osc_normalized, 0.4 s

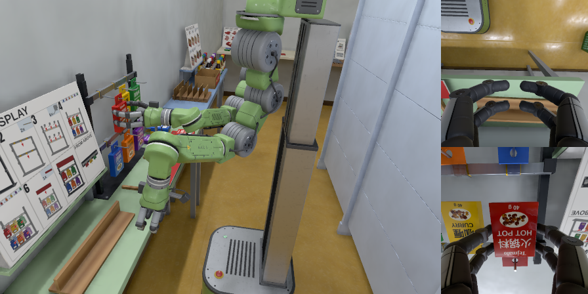R 527 179 315, 100 1 0, -1 100 -1, 65, tips 18 -40 146, 18 41 146, -18 41 146, -18 -41 146. L 322 482 112, 17 0 -99, 0 100 0, 15, tips 18 15 130, 18 -15 131, -18 -15 131, -18 16 131. Base. Camera 75 1075 698, 9 -88 -47, -99 -14 6

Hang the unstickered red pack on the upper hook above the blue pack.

[0.187, 0.000, 0.009, 0.000, 0.000, 0.000, 0.21, 0.006, 0.000, 0.000, 0.000, 0.000, 0.000, 0.000, 0.000, 0.000, 0.000, 0.000, 0.000, 0.000, 0.000, 0.000, 0.000, 0.000, 0.000, 0.78, 0.000, 0.000, 0.000, 0.000, 0.000, 0.000, 0.000, 0.000, 0.000, 0.000, 0.000, 0.000, 0.000, 0.000, 0.000]
